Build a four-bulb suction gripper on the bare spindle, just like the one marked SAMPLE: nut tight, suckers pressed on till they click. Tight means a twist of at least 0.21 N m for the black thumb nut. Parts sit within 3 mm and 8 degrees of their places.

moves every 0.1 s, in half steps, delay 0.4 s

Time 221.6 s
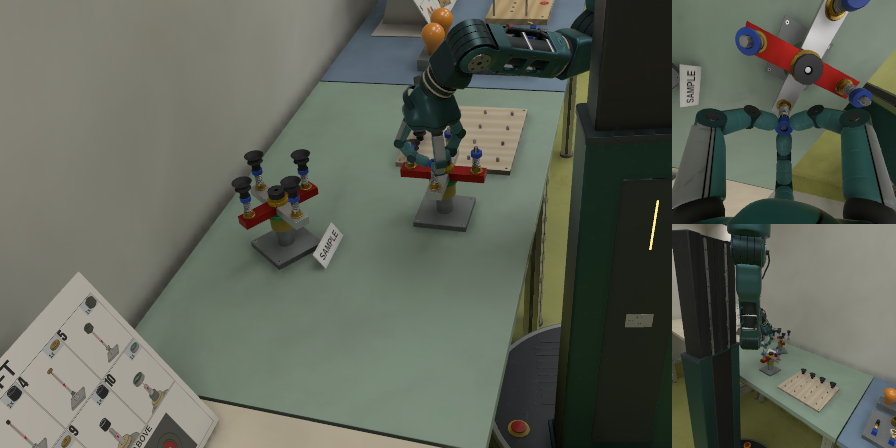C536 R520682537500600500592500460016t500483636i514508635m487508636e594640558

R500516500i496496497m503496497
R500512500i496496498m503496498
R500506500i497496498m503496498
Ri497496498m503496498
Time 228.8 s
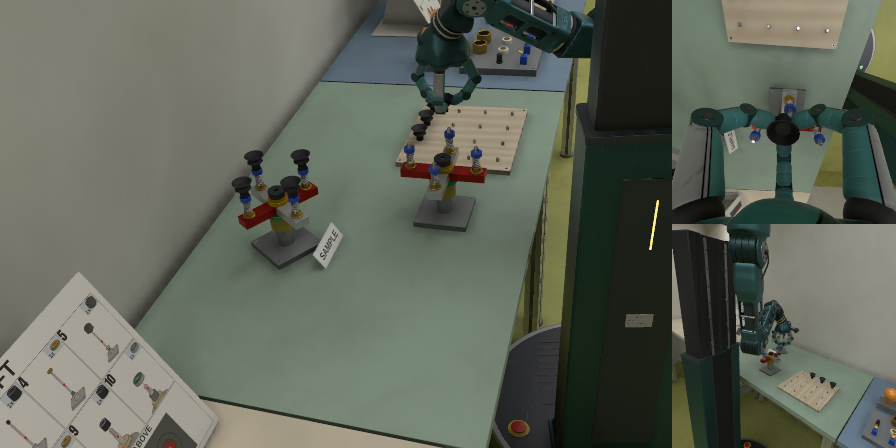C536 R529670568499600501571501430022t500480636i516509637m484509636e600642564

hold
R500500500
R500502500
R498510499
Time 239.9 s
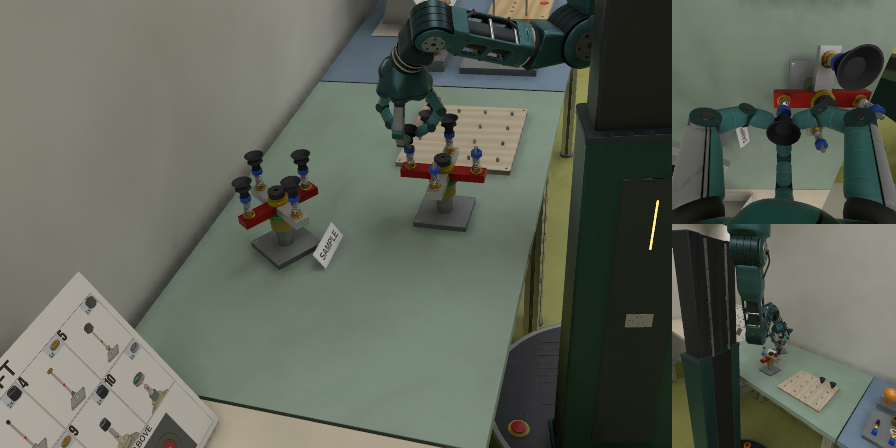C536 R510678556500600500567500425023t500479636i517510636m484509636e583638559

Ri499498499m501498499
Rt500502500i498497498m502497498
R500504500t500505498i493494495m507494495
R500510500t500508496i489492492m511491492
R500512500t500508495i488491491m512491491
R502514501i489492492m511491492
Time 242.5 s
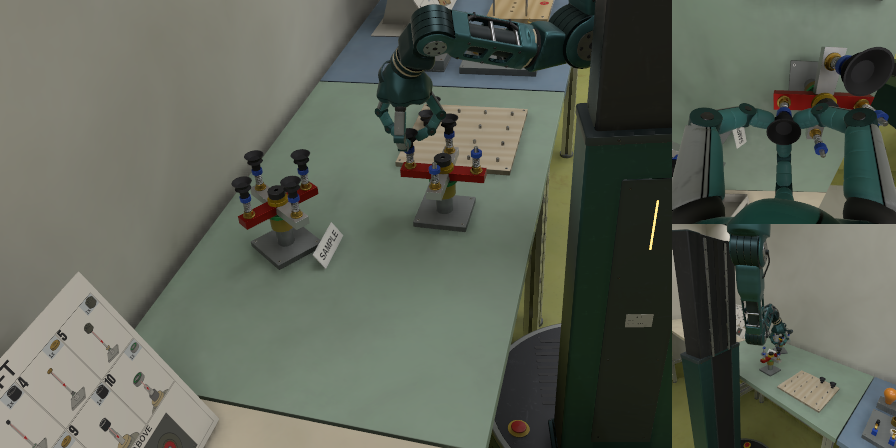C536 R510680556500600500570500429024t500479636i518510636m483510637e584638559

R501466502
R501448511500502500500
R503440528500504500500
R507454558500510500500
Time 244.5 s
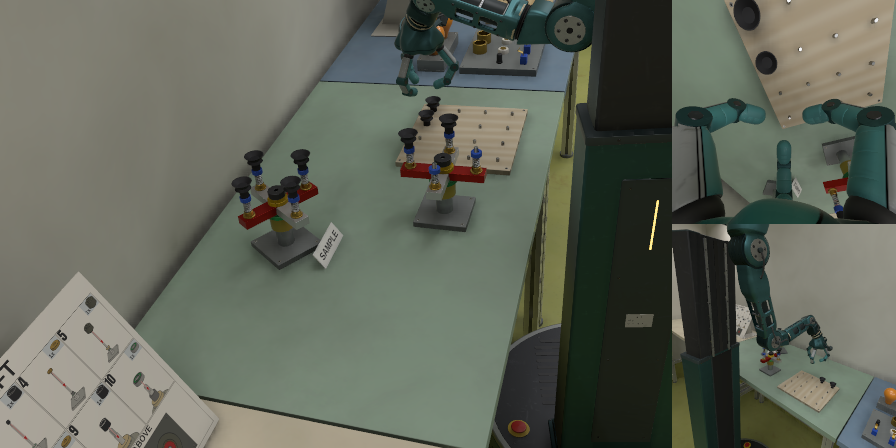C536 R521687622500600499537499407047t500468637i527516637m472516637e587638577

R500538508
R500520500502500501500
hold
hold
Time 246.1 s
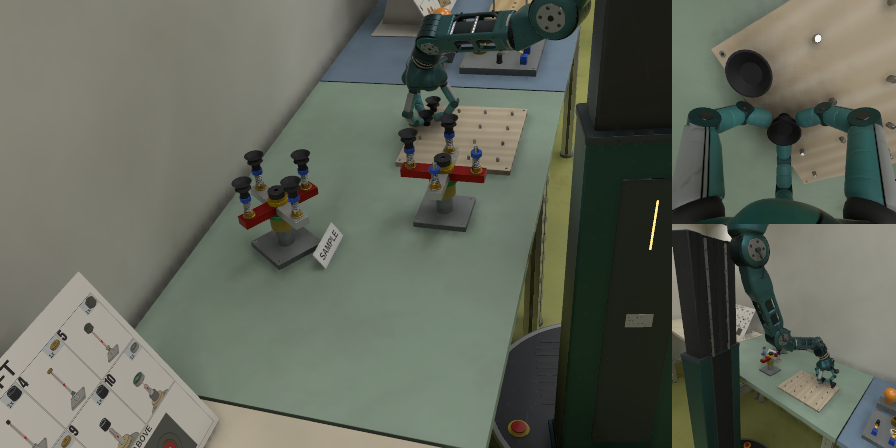C536 R523713634500600500529500404029t500476637i520511637m481511637e582635584

Rt500501498i496498498m504498497
Ri495497498m505497497
hold
R500498500
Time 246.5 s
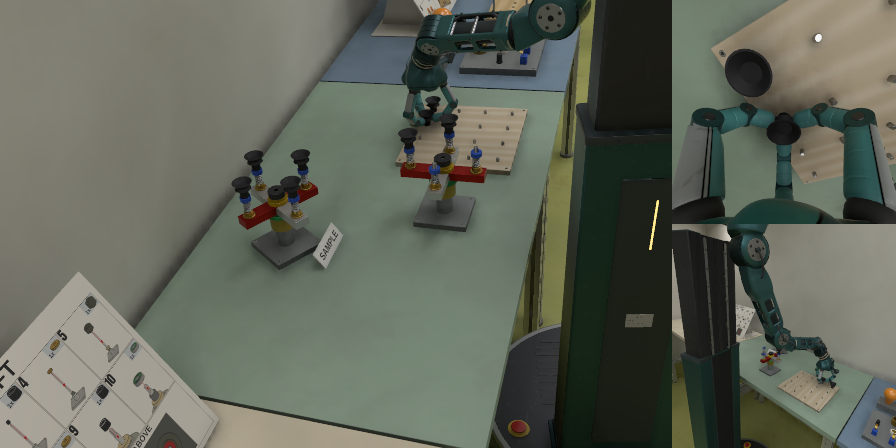C536 R523713634500600500529500404024t500480637i518510637m483510638e582635584

R500482500i497499499m504498498
R501464498
R503442490500496500500
R505426474500492500500t500501500
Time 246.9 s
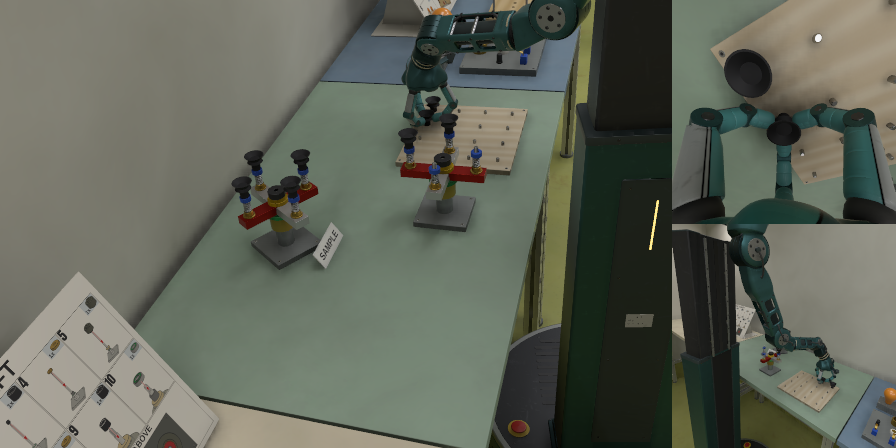C536 R523713634500600500529500404022t500479636i517510636m484509637e582635584

R511420451500484500500
R515422429500478500500
R518430416498474499500
R518436408499470498500
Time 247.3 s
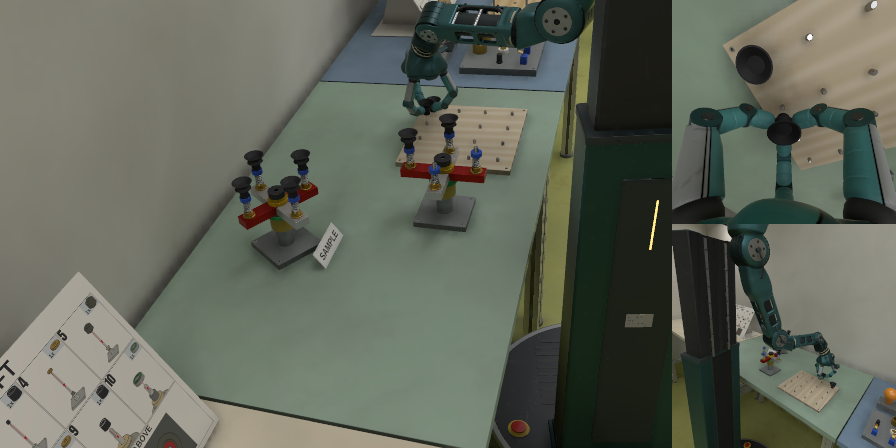C536 R524704633500600500531500405022t500479636i517510636m484509637e584637582

R519444404499468498500
R518450401498468499500
R520454400498468499500
R521456398499468498500
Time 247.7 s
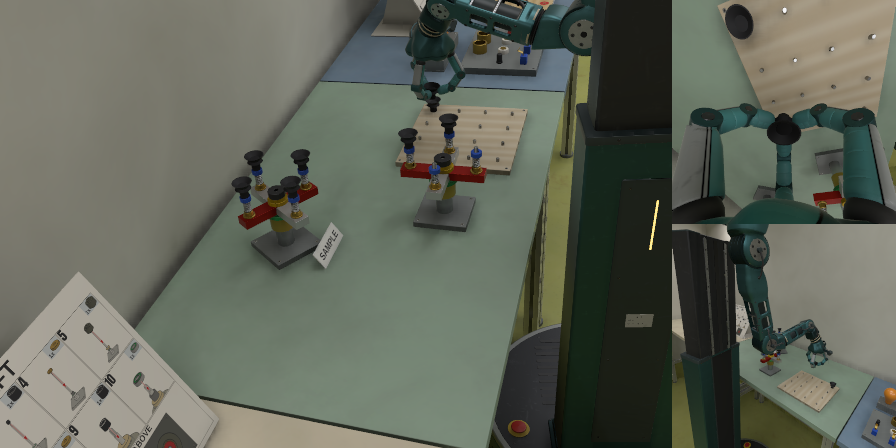C536 R527688618499600500546501411022t500479636i517510636m484509637e593640575

R519460395499468498500
R520464394498466499500
R522468394498466499500
R522470394498466499500
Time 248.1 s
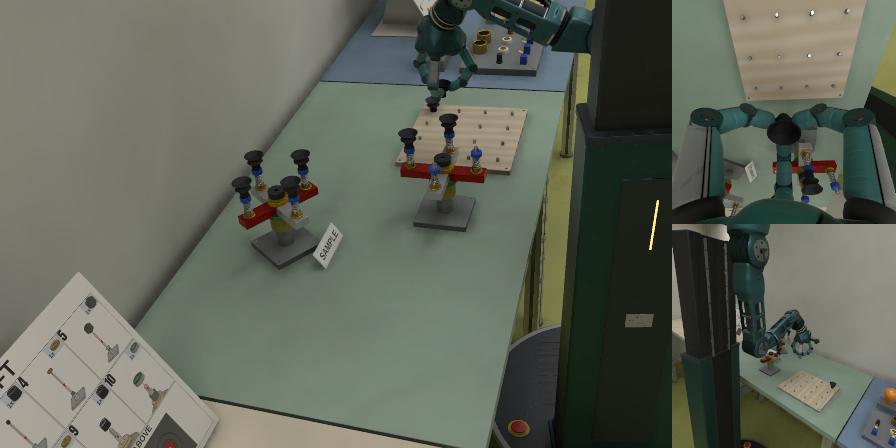C536 R530677597499600501565501424022t500479636i517510636m484509637e602642568

R520476392498466499500
R520482392499466498500
R520494400499468498500
R517506413496474499500
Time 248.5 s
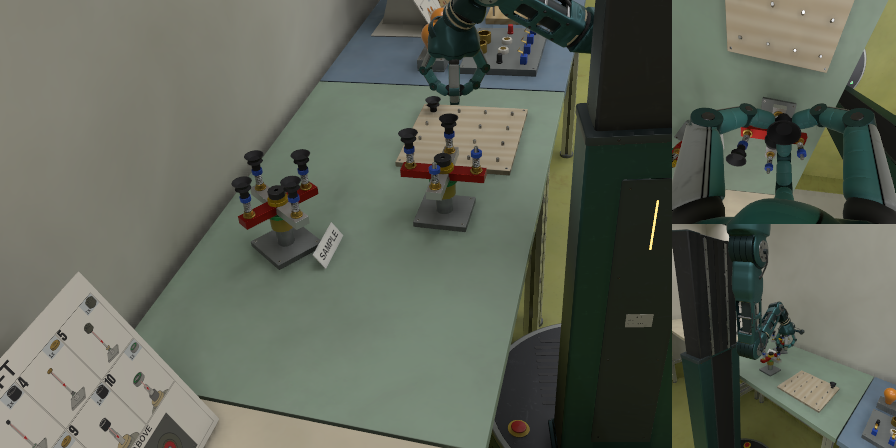C536 R535670574499600501581501442022t500479636i517510636m484509637e607642566

R512520441496482499500
R504526470498490499500
R501520490
hold
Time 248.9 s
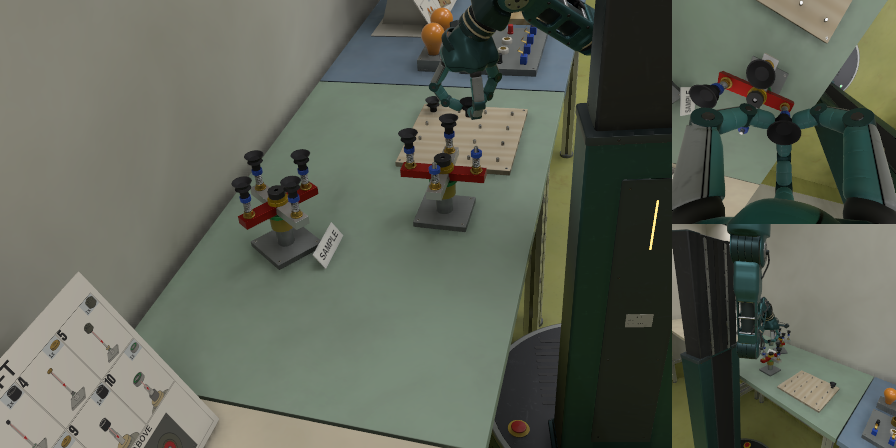C536 R539667553500600501593501463022t500479636i517510636m484509637e608642565

hold
hold
R501510498
R501522498
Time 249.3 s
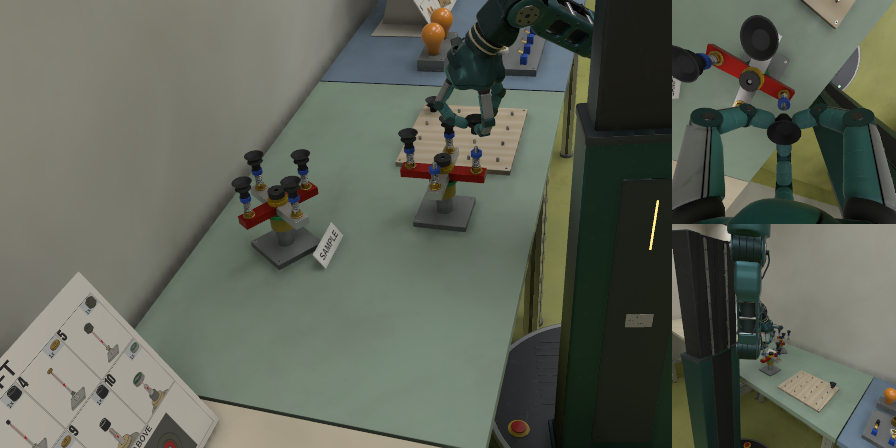C536 R540671547500600500595500469022t500479636i517510636m484509637e610642566

R502528501
R500528500
R500522500
R500514500
R500510500i497498498
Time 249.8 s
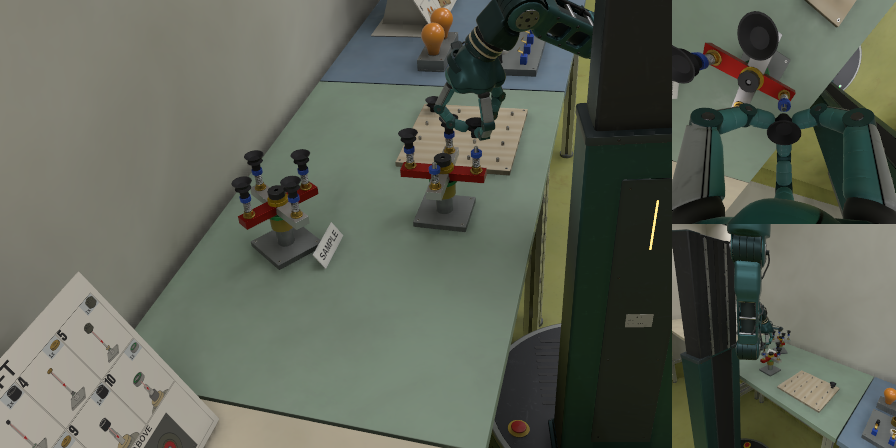C536 R540673547500600500595500469022t500479636i517510636m484509637e611642566

R500510500
hold
hold
hold
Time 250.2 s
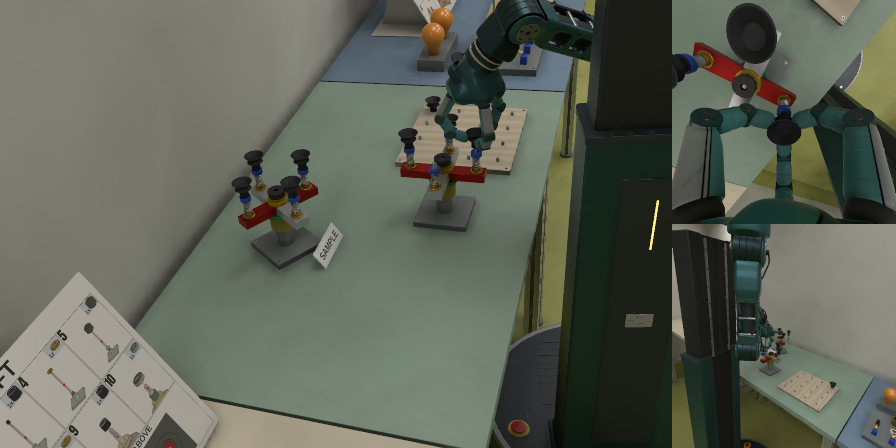C536 R539678547500600500595500469022t500479636i517510637m484509637e613642567

R500504500t500503498i494496496m506496496
R500510500t500507496i489494493m511494493
R500514500t500509494i486492490m514492490
R500516500
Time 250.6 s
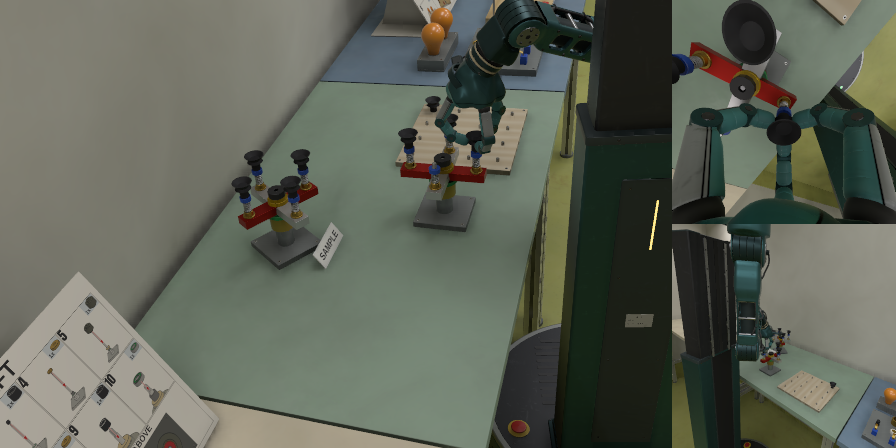C536 R540679547500600500595500469022t500479636i517510637m484509637e613642567

R500518500t500508496i487492492
R500520500
R500520500i487493494
Ri487492493
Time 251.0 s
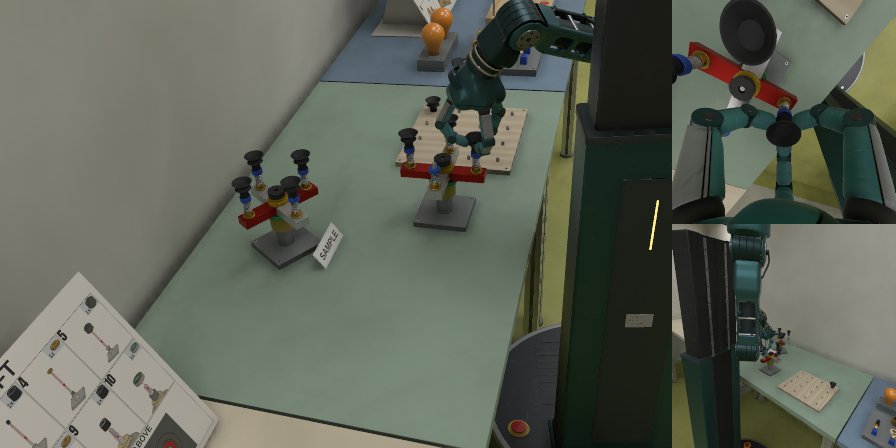C536 R539680547499600500595501469020t500481635i516509635m485509635e614642567

R499510502
R499502502
R499496502
R500492500
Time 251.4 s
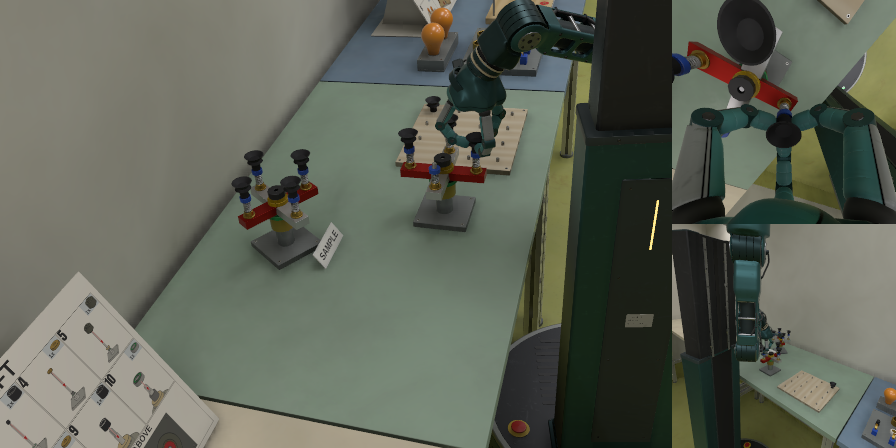C536 R539681547499600500595501469020t500481634i516509634m485509635e614642567

R500492500
hold
Rt500509494i487492490m514492489
hold
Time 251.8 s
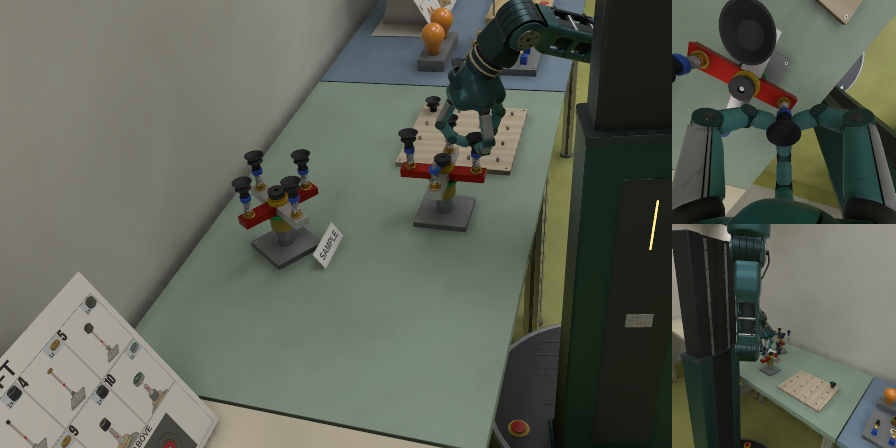C536 R540680547500600500595500469020t500481635i516509635m485509636e614642567

Rt500507495i490494493m511494492
R500496500500504500500t500502499i496498498m504498498
R500498500500506500500t500499500i501500500m499500500
R500500500500506500500t500499500
R500502500500506500500t500498499i501501499m499501499
Rt500498499i501501499m499501499
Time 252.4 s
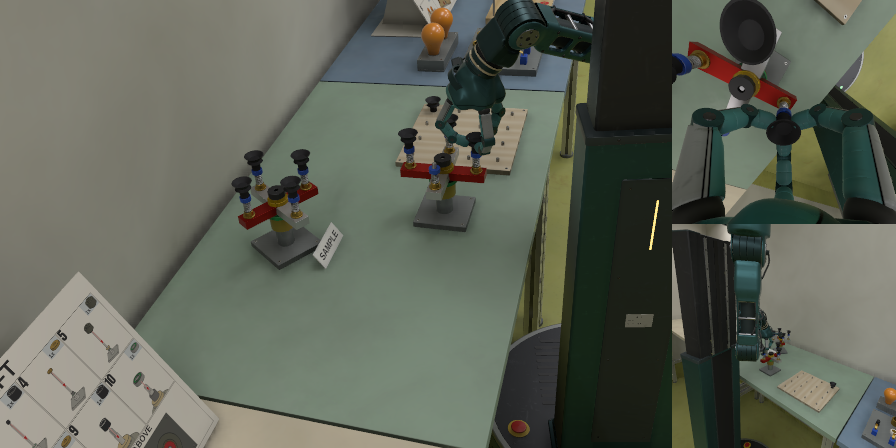C536 R540680547500600500595500469020t500481636i516509636m485509636e613642567

R500502500500504500500t500494500i504503499m494503499
R500500500500504500500t500489501i510506500m488507499
R502496501t500492501m490506500
R502482501500502500500i506503501m494503501
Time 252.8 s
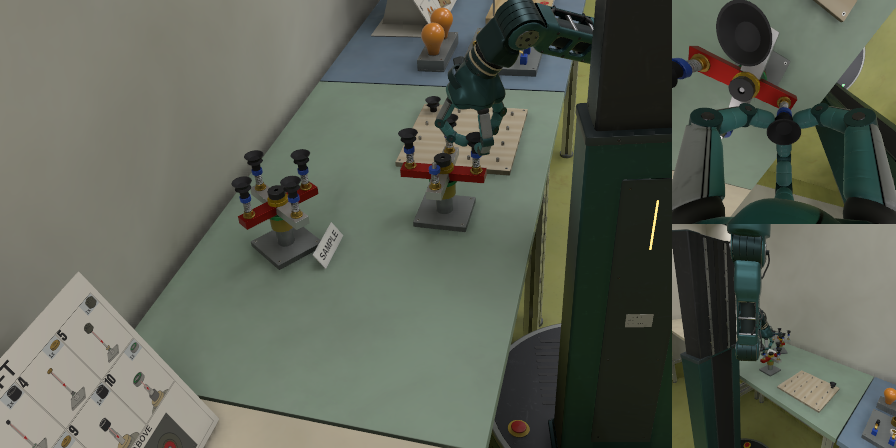C536 R539680547500600500594500465024t500479636i518510636m483510637e613642567

R501464504t500499500
R497446520500506500500
R494438540500512500500
R491454572501520498500
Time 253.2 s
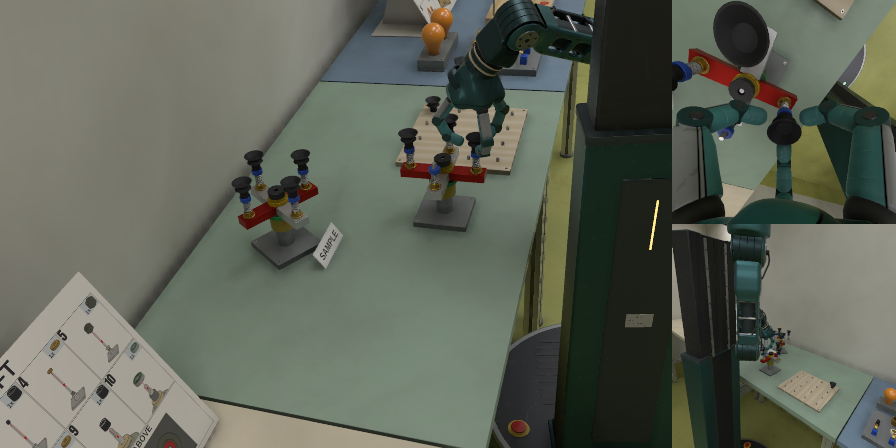C536 R539679547500600500593500463044t500469637i526515636m474515636e613642567

R488478600501526498500
R485498612500530500500
R486508614502530501500
R486518614502530501500
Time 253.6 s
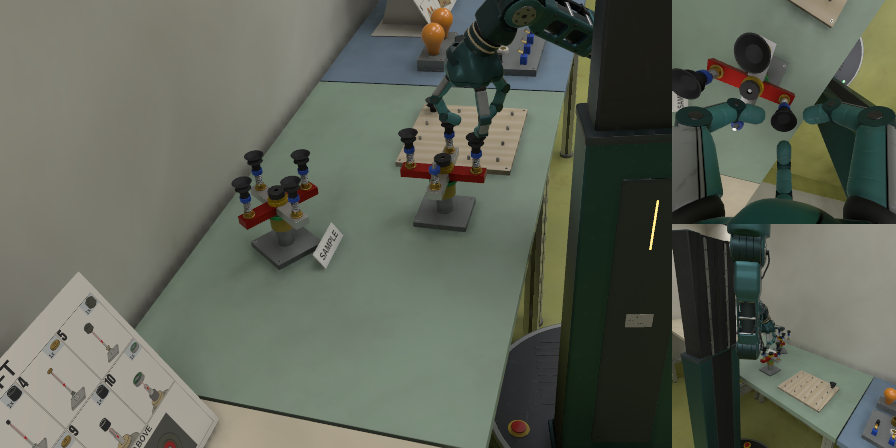C536 R539669551499600500591501458048t500468637i528516637m472516637e609642565

R485522612502530501500
R485528610502530501500
R485530610502530501500
R487534610502530501500
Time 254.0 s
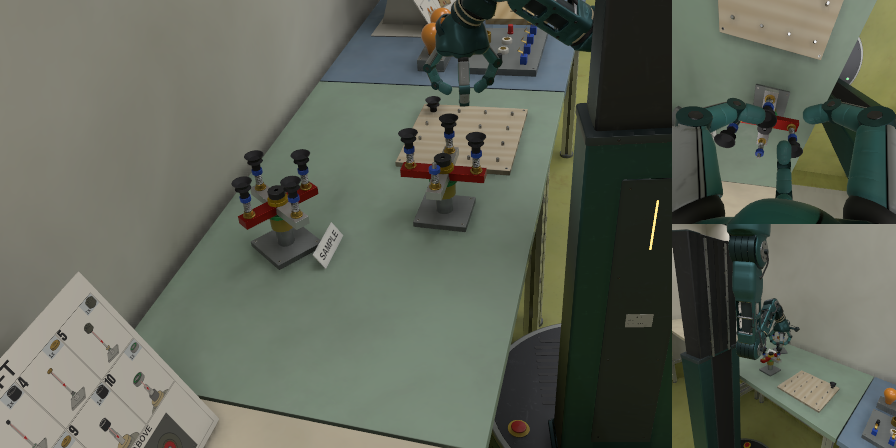C536 R537667573500600499580499441048t500468637i528516637m472516637e608642566

R486536608502530501500
R486540608502530499500
R486542606504530499500
R487546604504530501500
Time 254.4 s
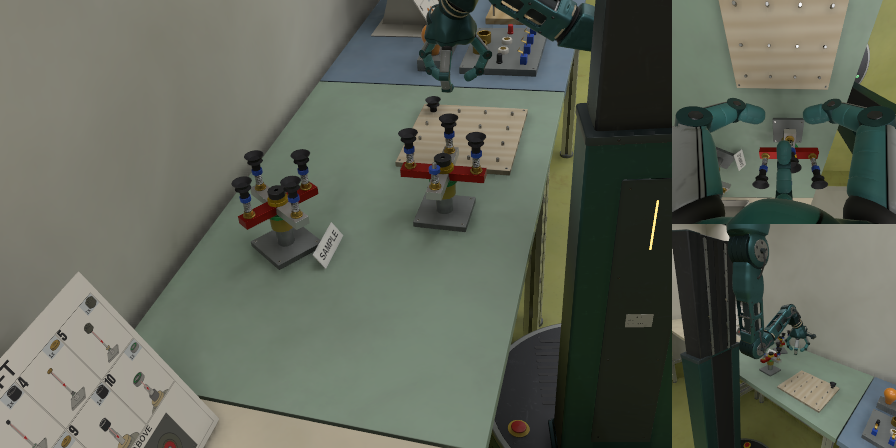C536 R534672597500600499565499424048t500468637i528516637m472516637e603642568

R487550602501528502500
R486556600502526501500
R487562596502526501500
R489566580502522501500
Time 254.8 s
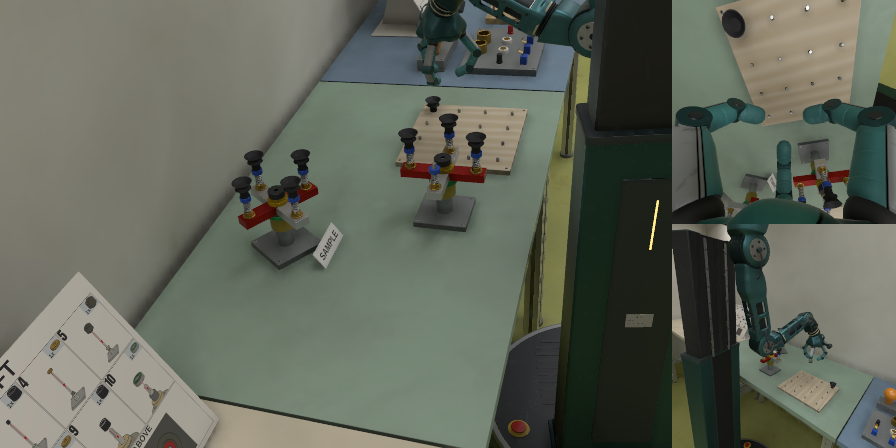C536 R532680620501600499547499412048t500468637i528516637m472516637e595641574

R492566562502518501500
R495556534
R497542512501504502500
R499526502
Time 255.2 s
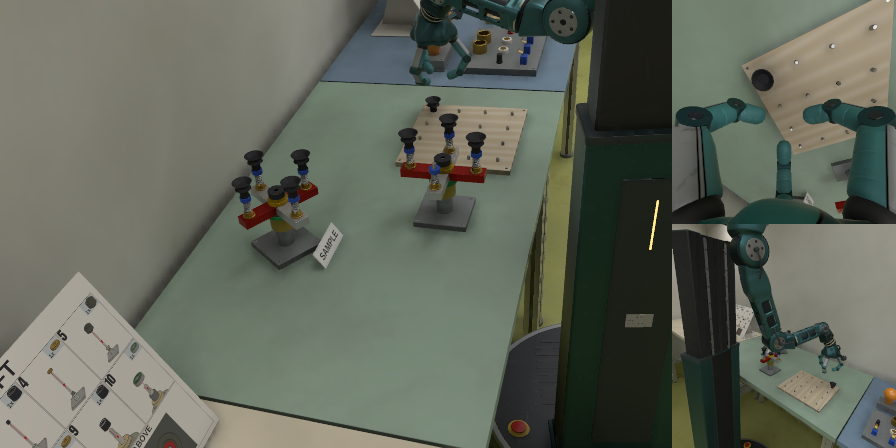C536 R530692641500600499529499404048t500468637i528516637m472516637e587637584

hold
R498500499502500501500
hold
hold
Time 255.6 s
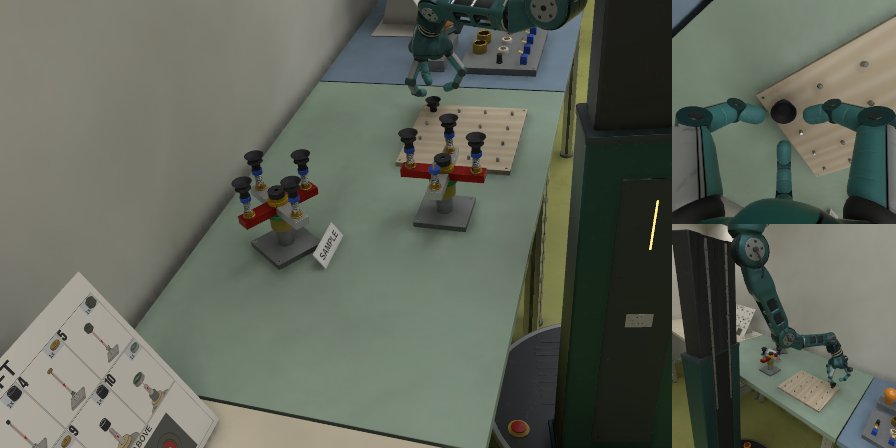C536 R529704650500600499521499402048t500468637i528516637m472516637e582633591

R501514498t500502500i498499500m502499500
R501528498t500504500i496497500m504498500
R501536498
R500534500t500506500i496497500m505497500
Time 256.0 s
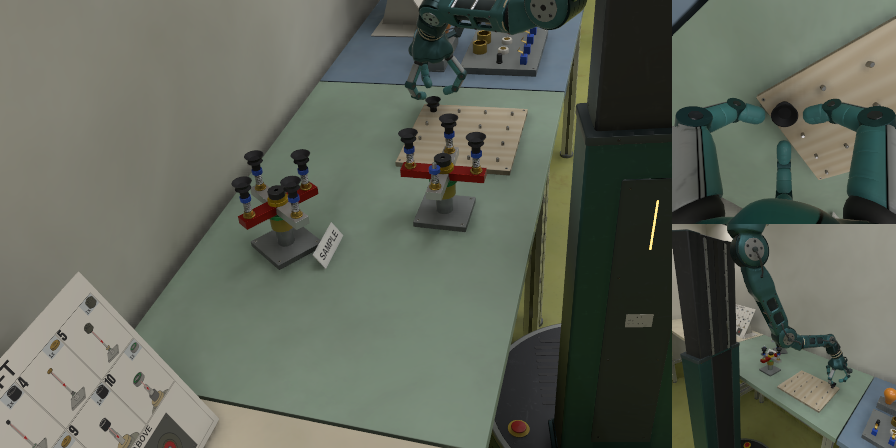C536 R529705650500600500520500402048t500468637i528516637m472516637e581633591

R500526500t500505500i496497500m505497500
R500516500t500504500i496497500m505497500
Rt500503500i496497500m505497500
Rt500503500i496497500m505497500
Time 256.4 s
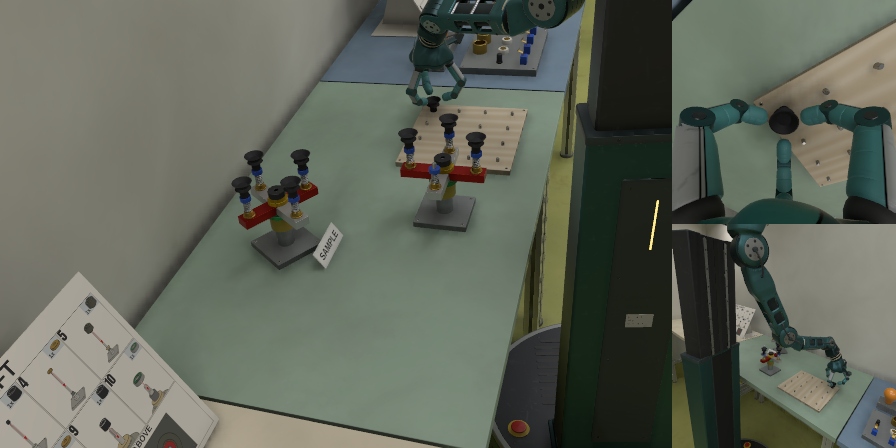C536 R529710650500600500520500402041t500471637i525514637m475514637e580633592

Rt500503500i496497500m505497500
Rt500504500i495497500m505497500
Rt500500499i499499499m502499498
Rt500501498i497498497m503498497
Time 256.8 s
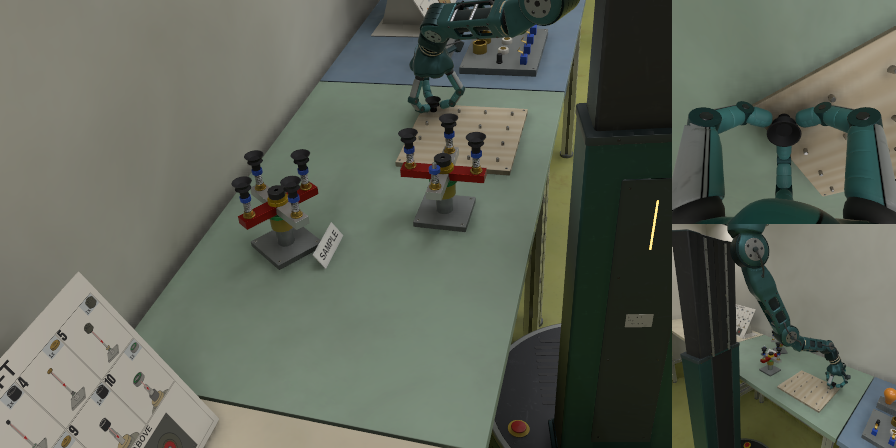C536 R529714650500600500521500402029t500477637i520511637m481511637e579632593

hold
Rt500501499
R500498500
R500484500i498499499
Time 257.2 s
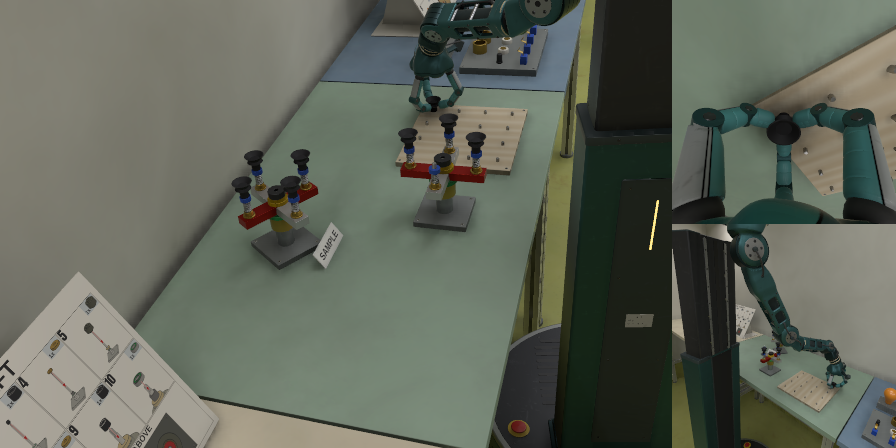C536 R529713649500600500521500402024t500479637i517510638m483510638e579632593

R501464498
R499442487500496500500
R499430471500492500500
R498426446500484500500
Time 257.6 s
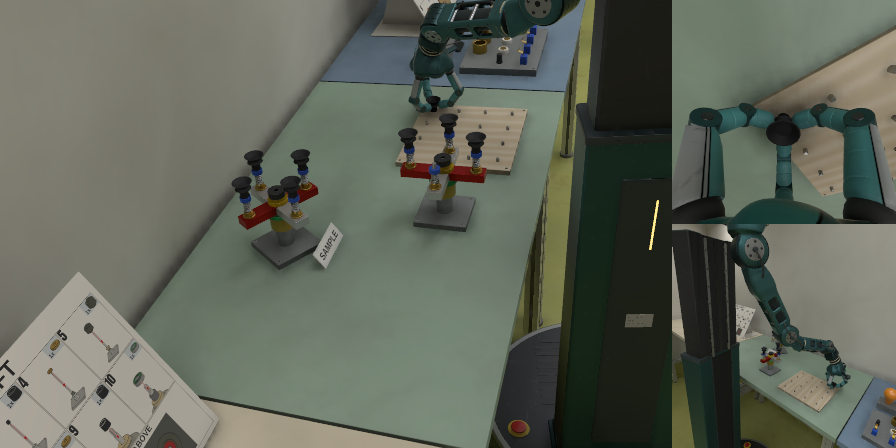C536 R529713649500600500520500402023t500479636i517510636m484509637e579632592

R495430424501478498500
R495438410499474498500
R495444403498472499500
R493450401498470499500
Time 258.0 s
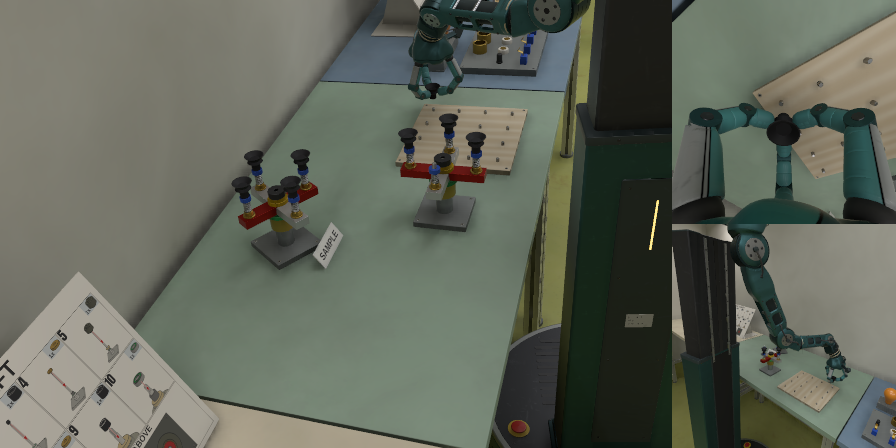C536 R528702647499600500523500403023t500479636i517510636m484509637e583635588

R494456399498470499500
R494460397498470499500
R493462395498470499500i498498499
R493464395498470499500
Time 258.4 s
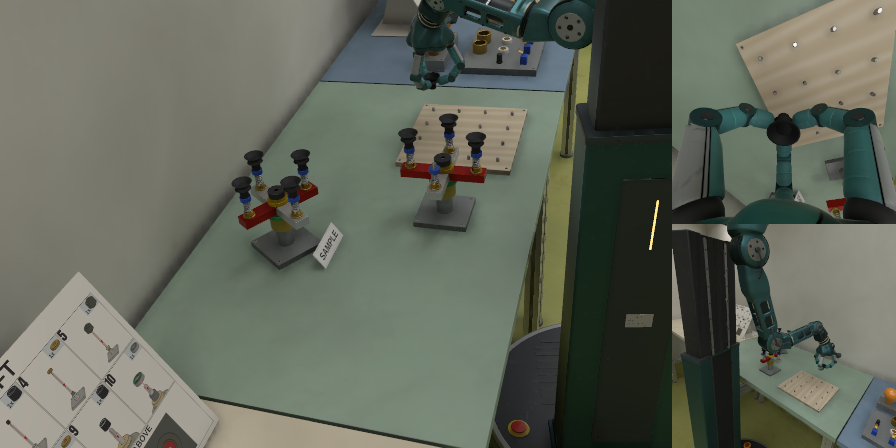C536 R527688629500600501540501408023t500479636i517510636m484509637e590639578

R493468393499468498500
R493470393498468499500
R493472393498470499500
R493474393498470499500
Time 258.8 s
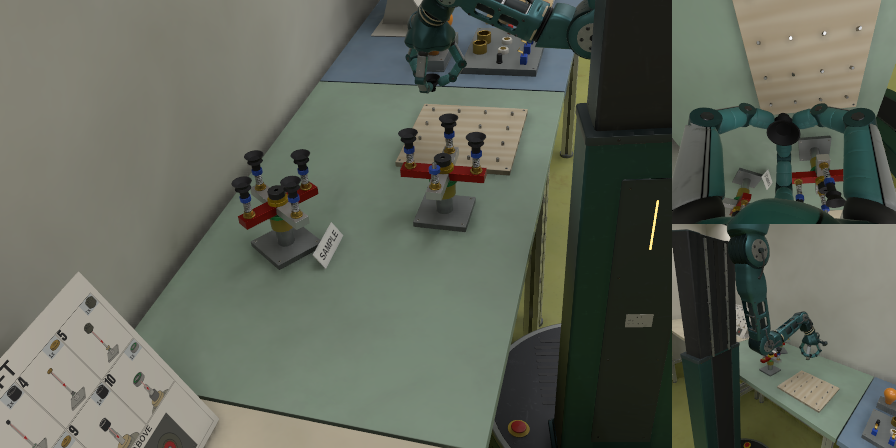C536 R525679607499600501559501419023t500479636i517510636m484509637e596641571

R492474390498468499500
R492478390498468499500
R492480388498468499500
R492484388498468499500
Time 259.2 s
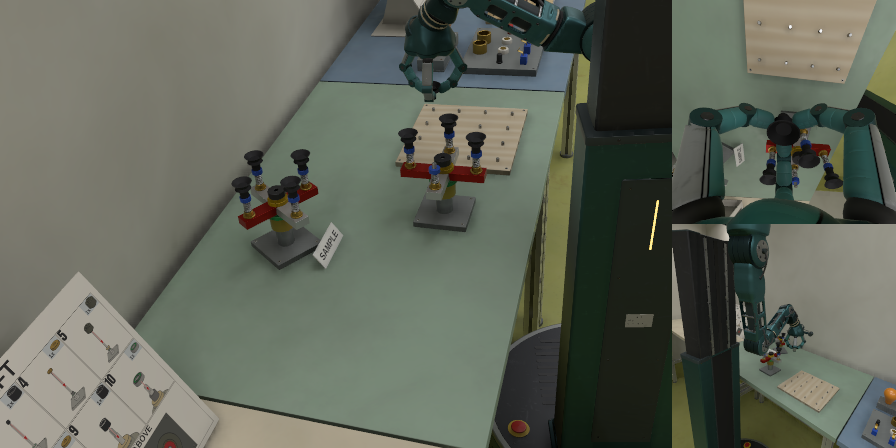C536 R524673585500600501576501434023t500479636i517510636m484509636e598641567

R492490390498468499500
R494500399498470499500
R494510414498476499500
R496520443498484499500
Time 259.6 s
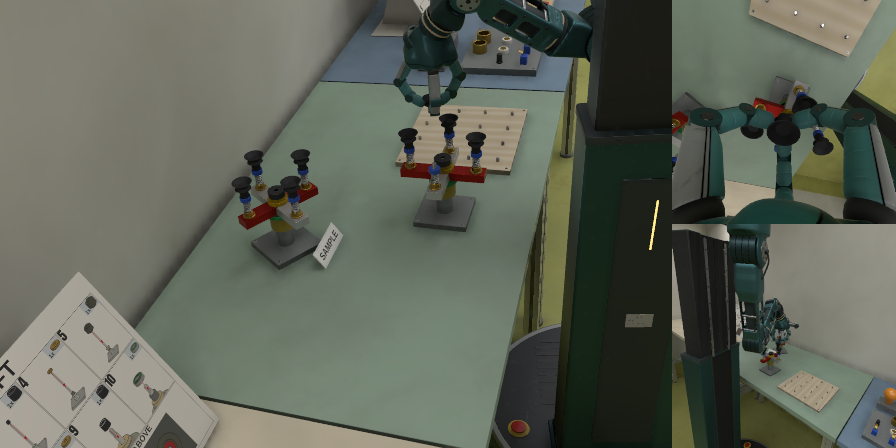C536 R522668562500600501589501454023t500479636i517510636m484509636e595641563

R497524472498492499500
R499518489
hold
Rm502498499
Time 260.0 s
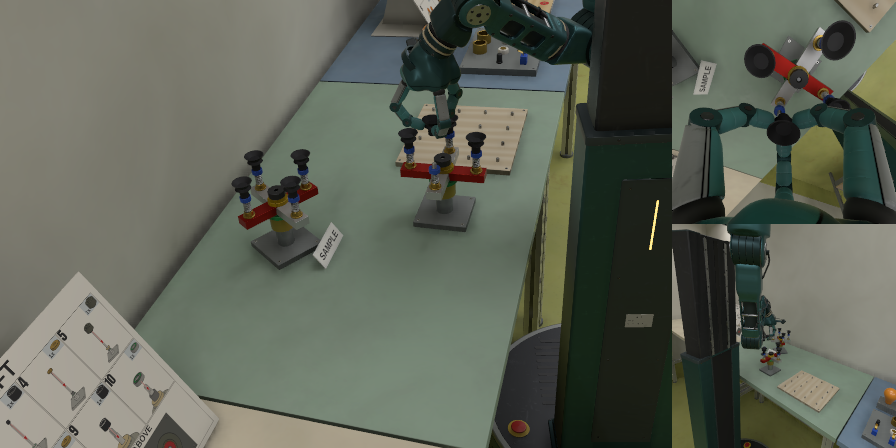C536 R520667541500600501596500473023t500479636i517510636m484509636e592640558

Ri498498499m502498499
Rm502498499
R502510501i498498498m502498498
R502522501i498498498m502498498
